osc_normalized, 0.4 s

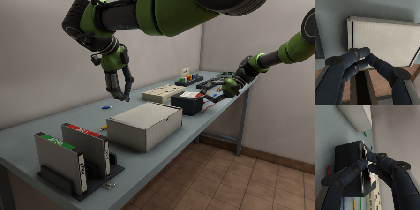R 464 -308 93, 74 65 -20, 26 0 97, 0, tips 0 -8 144, 12 5 146, -12 7 147. L 581 81 150, -8 -21 -98, 1 -98 21, 0, tips 0 4 145, 12 -4 146, -12 -4 146. Camera 171 544 315, 51 -81 -30, -84 -54 1

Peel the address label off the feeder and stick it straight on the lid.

[-0.007, 0.004, 0.037, 0.000, 0.000, 0.000, 1.00, 0.000, -0.001, 0.006, 0.000, 0.000, 0.000, 0.000, 0.000, 0.000, 0.000, 0.001, 0.000, 0.000, 0.000, 0.000, 1.00, 0.000, 0.000, 0.000, 0.000, 0.000, 0.000, 0.000, 0.000, 0.000]
